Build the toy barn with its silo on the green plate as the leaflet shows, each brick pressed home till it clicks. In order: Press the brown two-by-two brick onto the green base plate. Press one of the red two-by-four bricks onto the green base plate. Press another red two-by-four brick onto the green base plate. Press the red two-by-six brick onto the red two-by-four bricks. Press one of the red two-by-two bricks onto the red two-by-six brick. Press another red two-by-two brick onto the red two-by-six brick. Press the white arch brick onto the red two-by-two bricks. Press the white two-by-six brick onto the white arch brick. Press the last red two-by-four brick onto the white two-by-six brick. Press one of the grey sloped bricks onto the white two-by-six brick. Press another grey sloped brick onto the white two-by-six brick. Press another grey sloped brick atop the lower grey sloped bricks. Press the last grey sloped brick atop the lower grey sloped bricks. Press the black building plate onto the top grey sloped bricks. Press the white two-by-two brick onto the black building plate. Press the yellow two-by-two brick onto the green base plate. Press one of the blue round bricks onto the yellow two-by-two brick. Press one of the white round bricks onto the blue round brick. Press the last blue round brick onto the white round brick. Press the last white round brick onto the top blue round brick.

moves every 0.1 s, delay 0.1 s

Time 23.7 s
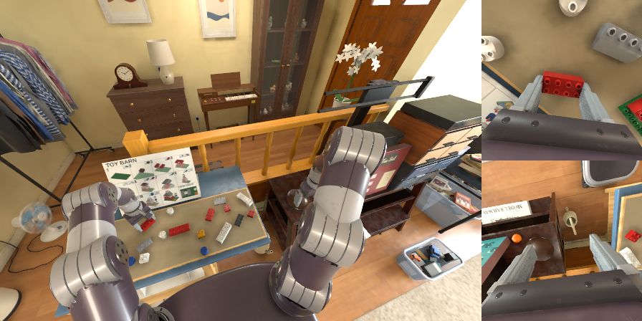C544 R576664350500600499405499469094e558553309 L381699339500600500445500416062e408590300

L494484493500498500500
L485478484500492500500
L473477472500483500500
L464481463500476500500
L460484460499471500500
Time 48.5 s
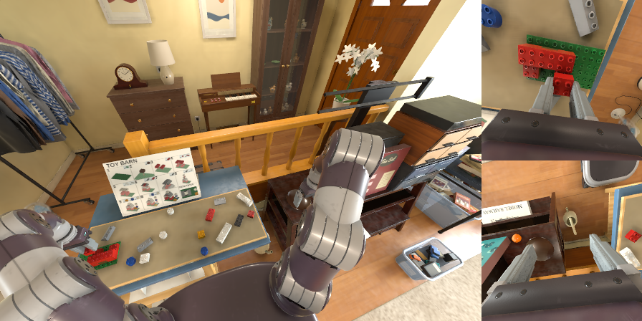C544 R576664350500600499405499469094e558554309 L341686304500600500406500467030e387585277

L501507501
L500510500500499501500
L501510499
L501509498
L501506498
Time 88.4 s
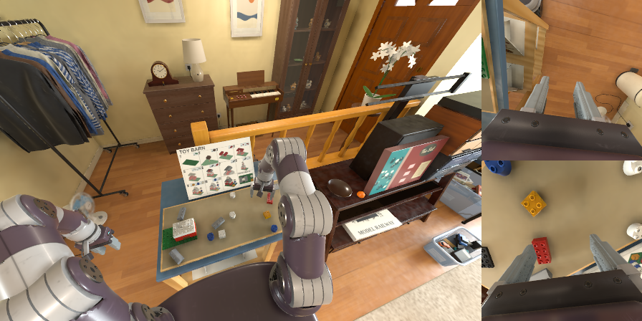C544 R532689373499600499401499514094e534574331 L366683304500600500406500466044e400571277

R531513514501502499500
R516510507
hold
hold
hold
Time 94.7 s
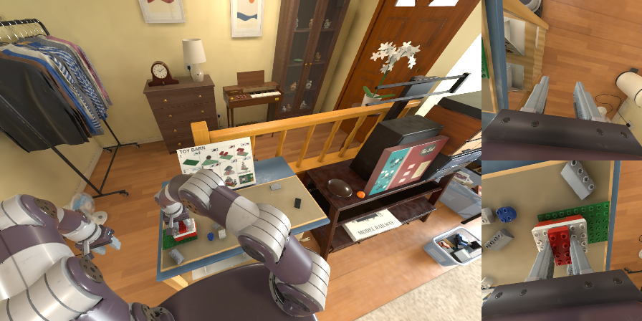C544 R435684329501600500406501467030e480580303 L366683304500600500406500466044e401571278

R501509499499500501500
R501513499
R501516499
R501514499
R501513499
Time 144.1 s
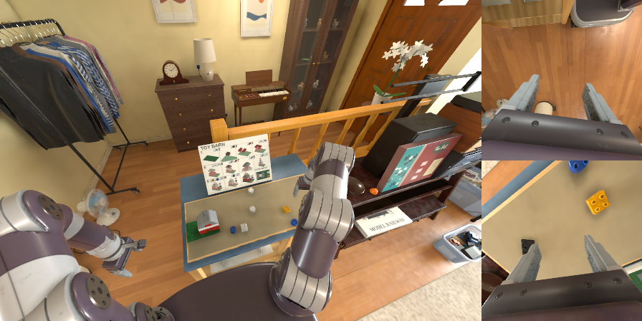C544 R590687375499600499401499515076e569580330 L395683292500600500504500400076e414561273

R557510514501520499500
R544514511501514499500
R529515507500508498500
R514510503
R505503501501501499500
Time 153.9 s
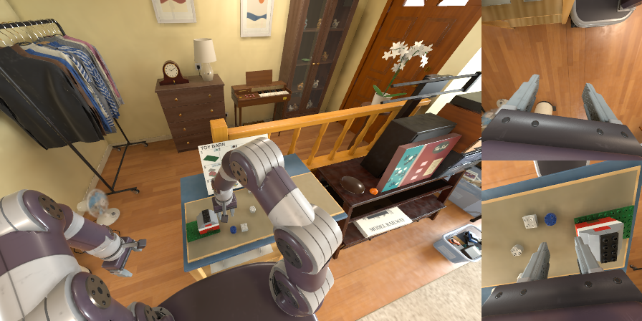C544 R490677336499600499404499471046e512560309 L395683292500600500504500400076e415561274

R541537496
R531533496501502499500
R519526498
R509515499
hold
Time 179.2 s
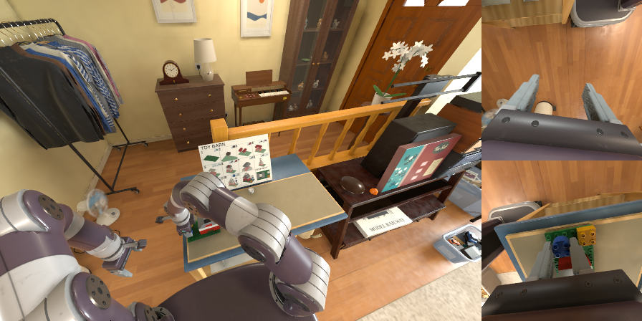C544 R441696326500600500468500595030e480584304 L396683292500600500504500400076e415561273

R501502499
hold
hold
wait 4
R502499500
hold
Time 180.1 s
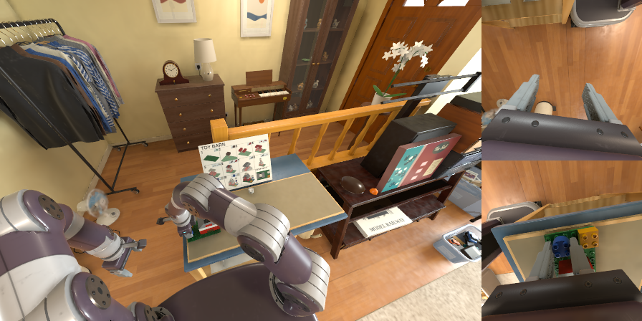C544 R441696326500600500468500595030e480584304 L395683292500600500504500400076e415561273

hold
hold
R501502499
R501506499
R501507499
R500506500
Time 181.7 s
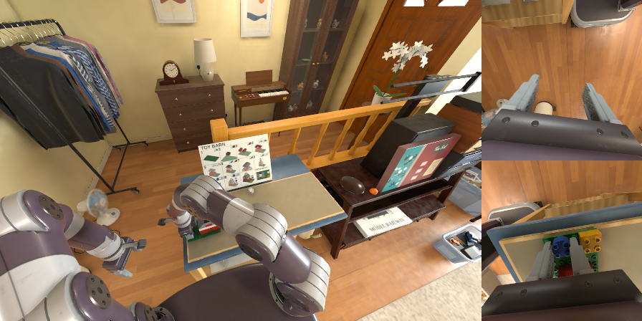C544 R441700326500600499468501595030e479587305 L395683292500600500504500400076e415562274

hold
R502499499500500500510
R502498499
R501494499
R501489499
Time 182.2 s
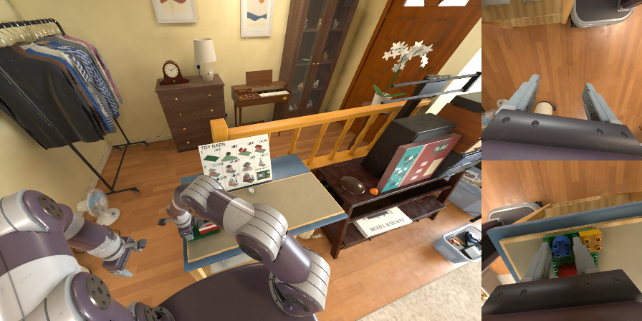C544 R441699326500600499469501595040e479586304 L395683292500600500504500400076e415561273

R501478499500499500500
R501465500500497500500
R502451500500491500500
R506443501500484500500
R517444506500478500500
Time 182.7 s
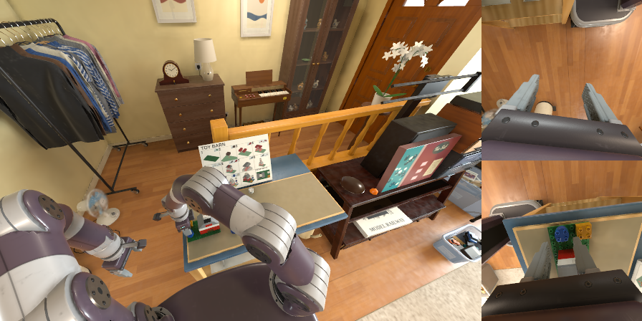C544 R442680326500600500457500590040e485572301 L396683292500600500504500400076e415561273

R531454512500476499500
R545471518500474499500
R555487522500472499500
R560497524500470499500
R561499525501469499500
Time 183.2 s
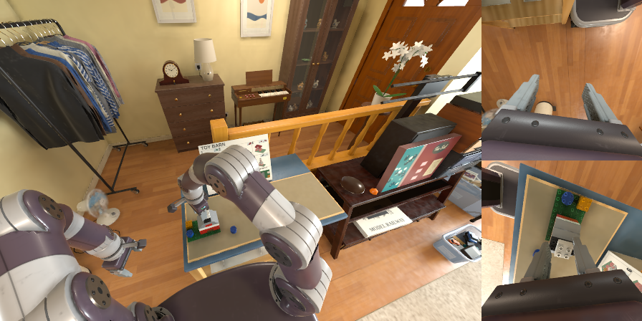C544 R464667336499600500420500560040e501559303 L395683292500600500504500400076e415561273

R560501525501469499500
R560503524501469498500
R558510523501470498500
R557519523501471499500
R554528522500473499500
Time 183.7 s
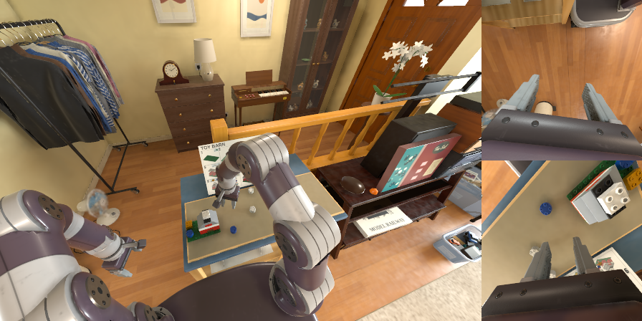C544 R493671349499600500401499511040e515558311 L395683292500600500504500400076e415562274

R551534521500474498500
R547538519501476498500
R543539518501480499500
R533534512501486499500
R521527508501492499500
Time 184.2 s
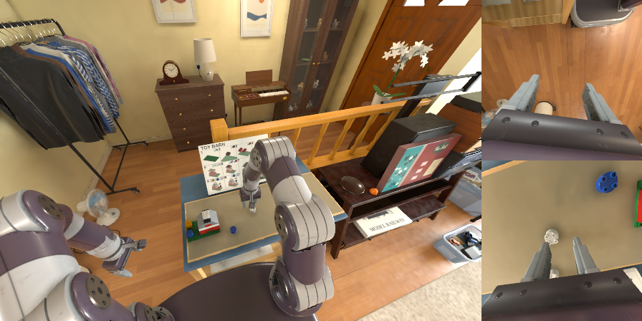C544 R514688358499600499403499475040e523568324 L395683292500600500504500400076e415561273

R510515503
hold
R501500500501500500500
hold
hold
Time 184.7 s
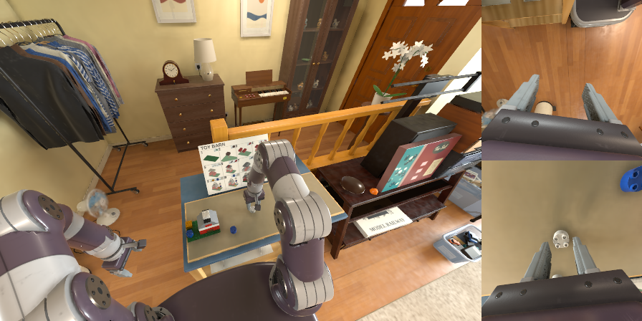C544 R517693360500600500405500470040e525574328 L395683292500600500504500400076e415561273

hold
hold
R500499499
R499499499
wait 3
R501502500500500500506
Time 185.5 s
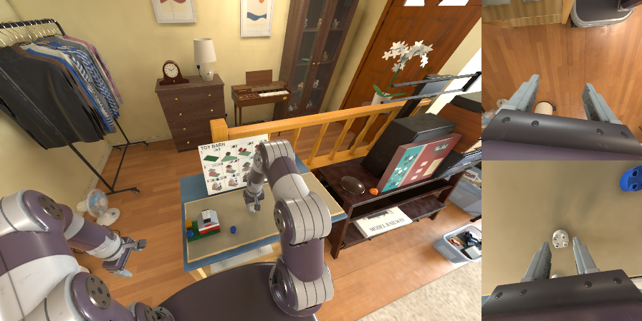C544 R517693360500600500405500470040e525574328 L395683292500600500504500400076e415561273

R502505500
R502507500
R502508500
R501512500
R501515499
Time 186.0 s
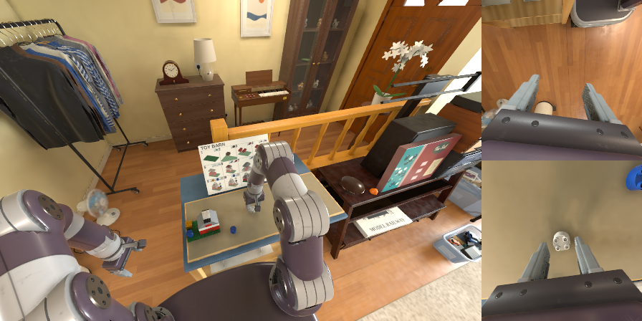C544 R517697360500600500405500470046e525576329 L395683292500600500504500400076e415561273

R501512499
R501506499
R500502499
hold
hold
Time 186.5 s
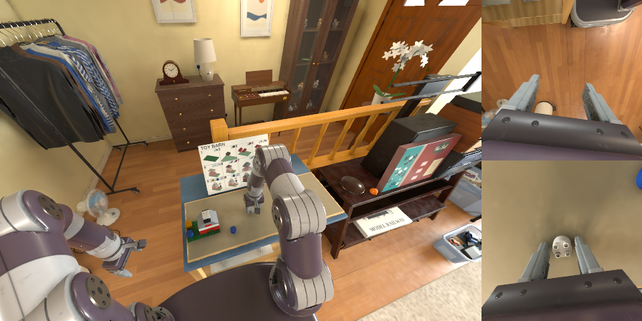C544 R517701360500600500405500470046e524580331 L395683292500600500504500400076e415561273

hold
R501499500500500500460
R501499500500500500460
R501499499500500500469
hold
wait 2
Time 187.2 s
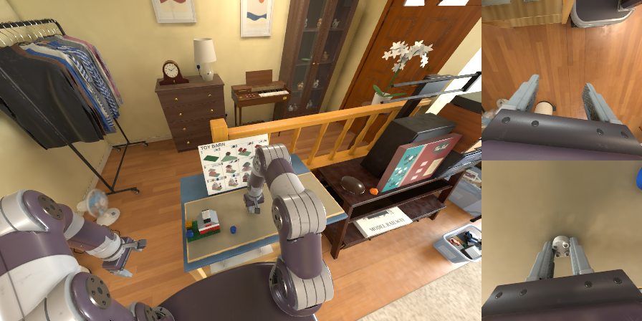C544 R517701360500600500405500470030e524580332 L395683292500600500504500400076e415561273

R497493498
R493480496
R482468491
R467461485
R456460480500499500500
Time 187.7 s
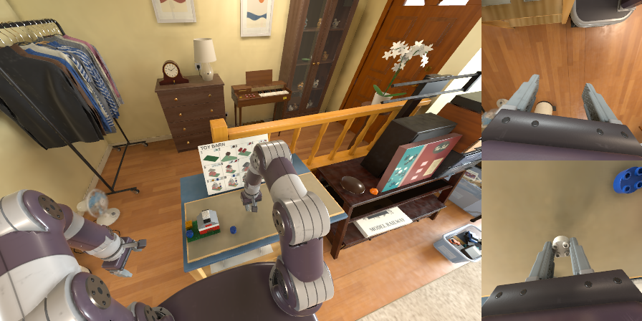C544 R510690357500600500405500470030e520571325 L395683292500600500504500400076e415561273

R451461478
R449461477499499501500
R450462477
R450462477
R450463477499499501500
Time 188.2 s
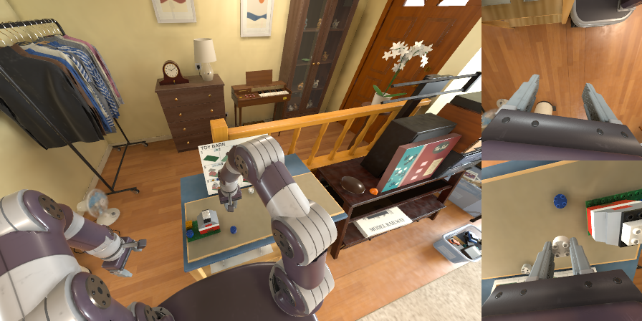C544 R485670345501600501405501469030e511559309 L395683292500600500504500400076e415561273

R447466476
R444472475
R443481474
R440490473499499501500
R444506475
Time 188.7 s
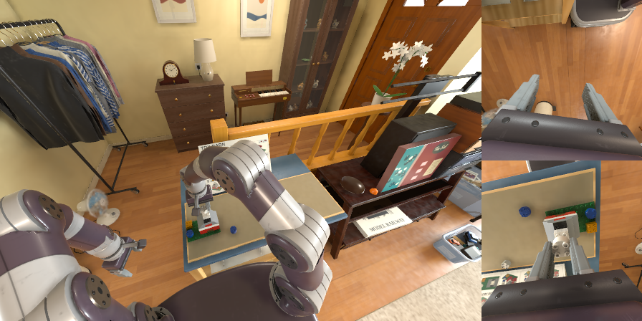C544 R456658333501600501405501468030e499557300 L395683292500600500504500400076e415561274

R452526478
R467545485
R483558492500499502500
R495559497
R500552499
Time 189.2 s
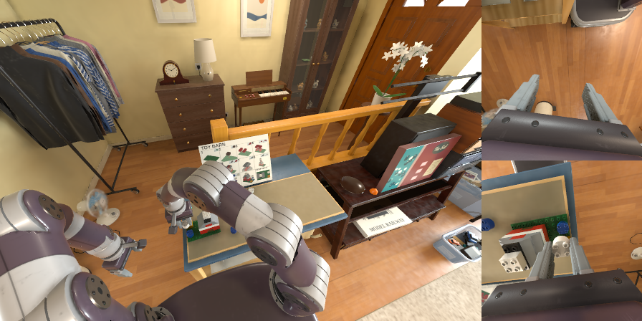C544 R441678326501600500406501467030e486570300 L396683292500600500504500400076e416561274

R501537499
R501520499
R501508499
hold
hold
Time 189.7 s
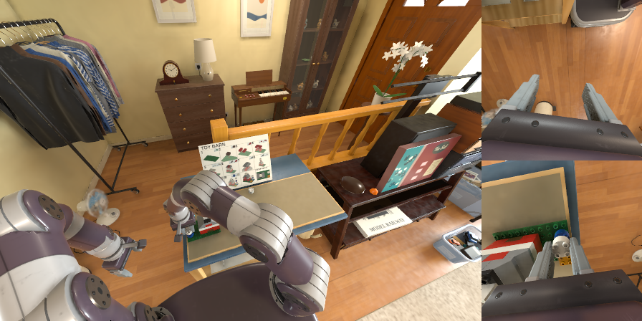C544 R441692326500600500406500467030e481581303 L395683292500600500504500400076e415561273

hold
R500503500
R499506500
R500507500
R501506499
R501506499
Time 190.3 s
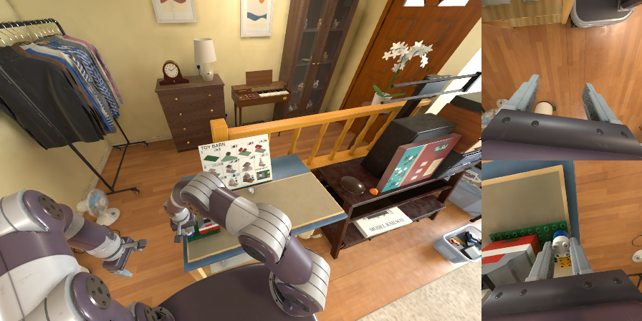C544 R441694326500600500406500467030e480583304 L395683292500600500504500400076e415561273

R501506500499499500500
R501508500
R501509500
R501508500500500500500
R501507500
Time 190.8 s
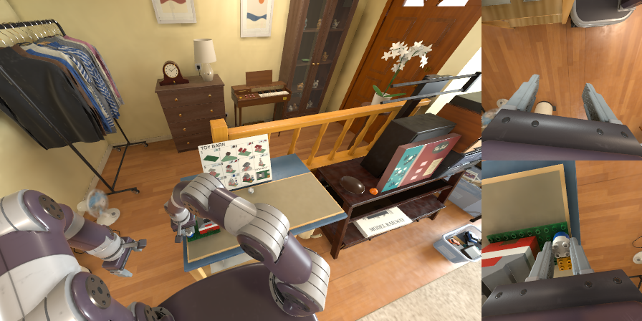C544 R440695327500600499406500467030e479585305 L395683293500600500504500400076e415562274

R501504500
R501501500
R501500499
hold
hold
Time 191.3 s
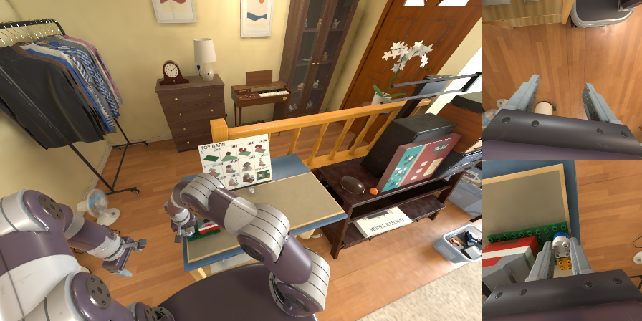C544 R441695326501600499406500467030e480584304 L395683292500600500504500400076e415561274

hold
R501499499500500500516
R501498499
R501495500
R502489500
R502478499500499500500
R502468499500498500500
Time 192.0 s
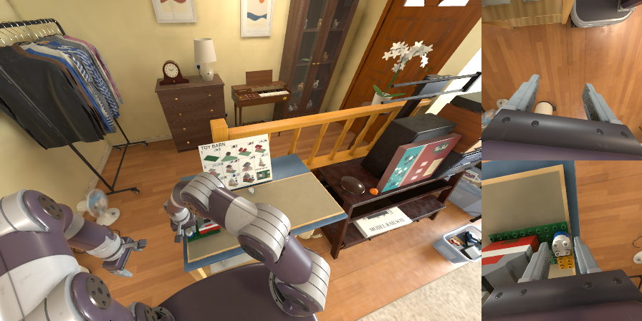C544 R441692326501600499406500467046e481581303 L396683292500600500504500400076e415561273

R504456498500493500500
R508449496500488500500
R522455488500483500500
R537468481500480500500
R549487481500479499500
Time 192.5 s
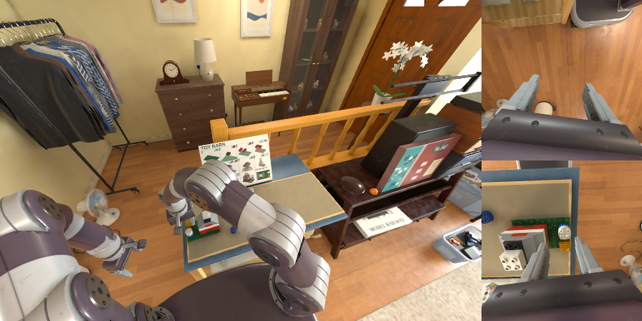C544 R447671323500600500414499449046e493563297 L396683292500600500504500400076e415561273

R554503487500478499500
R555515500500477499500
R554521511500477499500
R552525519500478499500
R550527522501479499500
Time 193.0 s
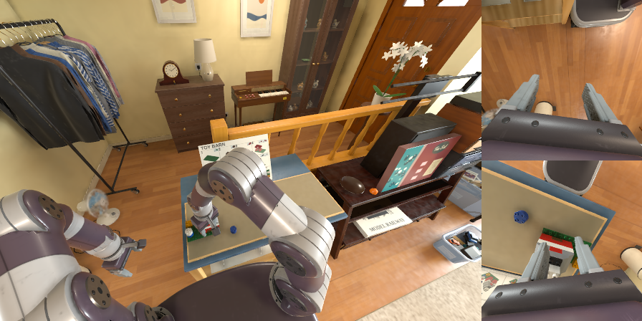C544 R470674322499600500437499422046e502558298 L395683292500600500504500400076e415562274

R547530521501481499500
R541532518501484499500
R528530512501489499500
R515525506501494500500
R506515502
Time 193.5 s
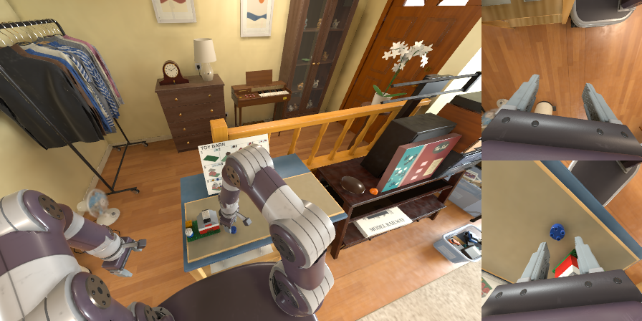C544 R491689331500600499464499407046e507567311 L395683292500600500504500400076e415561273

R502505501
hold
hold
R502505499
R503511498
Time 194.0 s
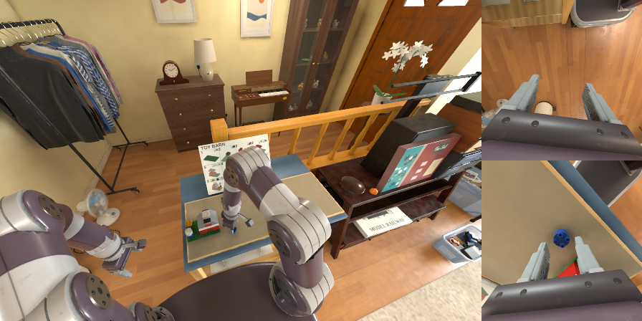C544 R492693332500600500465500406046e506570314 L395683292500600500504500400076e415561273

R502515499
R501516499
R501513499
R501507499
hold
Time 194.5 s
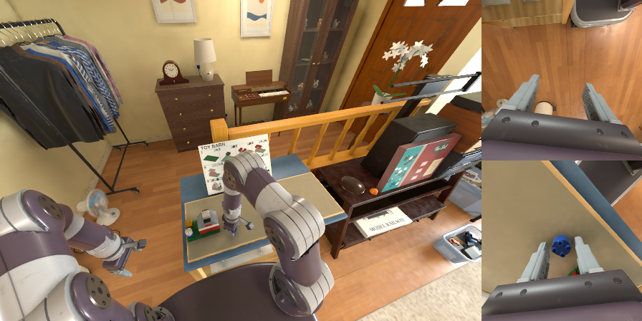C544 R493701332500600500465500406046e504576317 L395683292500600500504500400076e415561273

hold
hold
R501500500500500500460
R501500500500500500460
R501499499500500500463
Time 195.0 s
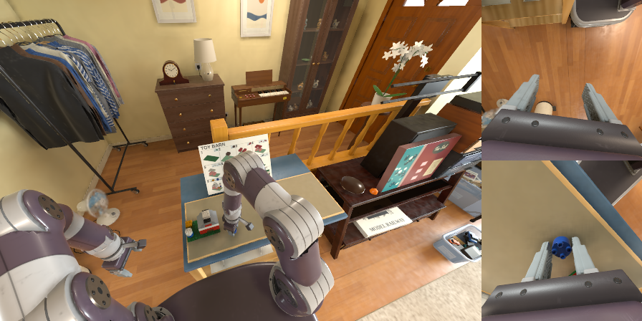C544 R493701332500600500465500406031e504576317 L395683292500600500504500400076e415561273

R501499499
hold
hold
R498493497
R494482493
R484474483500501500500
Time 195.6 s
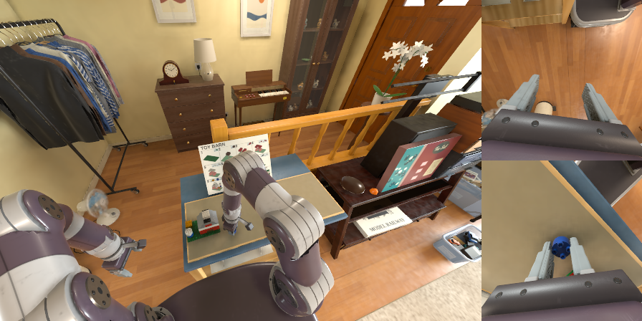C544 R492699331500600500465500406031e504575316 L395683292500600500504500400076e415561273

R472471471
R463472462500502500500
R458474457499502501500
R456476459499503501500
R453476462498503501500
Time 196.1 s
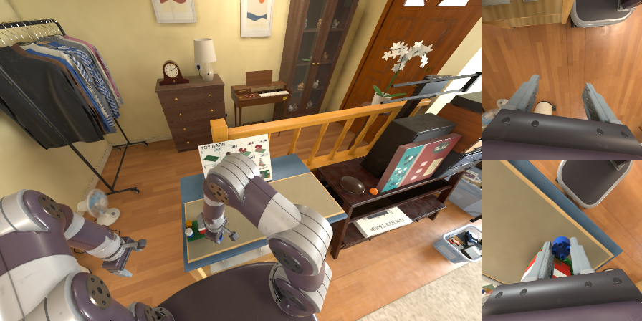C544 R476686315500600501462501407031e499564301 L395683292500600500504500400076e415562274

R451480480498503501500
R450486505498503501500
R451493528499503501500
R455499543500502501500
R464509542501502501500
